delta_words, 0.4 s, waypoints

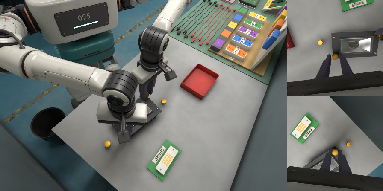R -28 537 198, 0 100 0, -100 0 4, 21. L 48 536 360, 0 100 0, -69 0 -72, 30. Base. Camera 613, 6 84 55, 100 -7 0

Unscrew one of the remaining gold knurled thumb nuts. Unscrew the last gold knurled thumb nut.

R up 1 ccw 55 close 21 L right 0 cw 55 B500500500
